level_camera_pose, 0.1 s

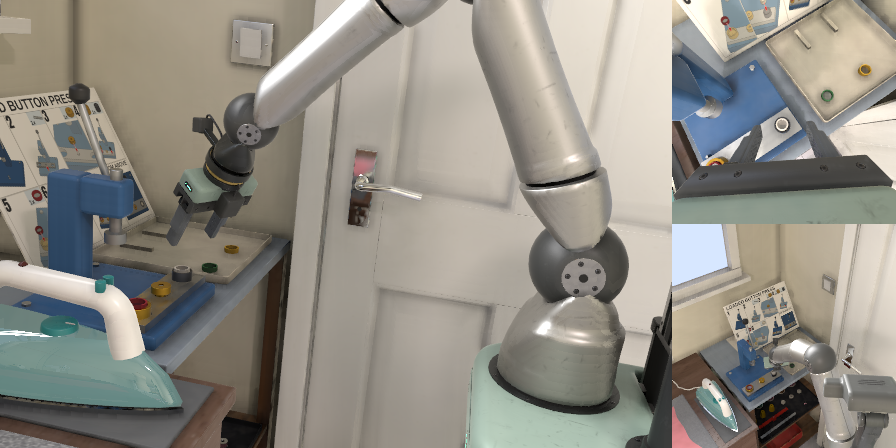R -187 330 1018, -38 86 33, 66 0 76, 63. Base. Camera 445, 3 28 96, 99 -11 0
R453582505462586533566500576063 B500500500

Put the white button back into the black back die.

R457578503462587533565500576070
